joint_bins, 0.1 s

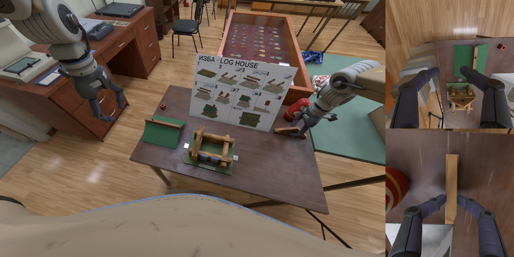R joints 91 37 -122 55 -62 18 -58, 465 -444 37, 0 0 -100, -98 18 0, 14, tips 0 -13 146, 0 17 146. L joints 135 37 -121 120 -71 28 -22, 341 272 255, 0 0 -100, 99 -17 0, 36, tips 0 26 146, 0 -26 146. Torso joints 523. Base. Head 5 57. Camera 90 5 579, 54 5 -84, 9 -100 0

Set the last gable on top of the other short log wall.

128 128 128 128 128 128 128 0 128 129 128 128 127 128 128 128 128 128 128 128 128 72 128 128 128 128 128 128 128 128 128 128 128 128
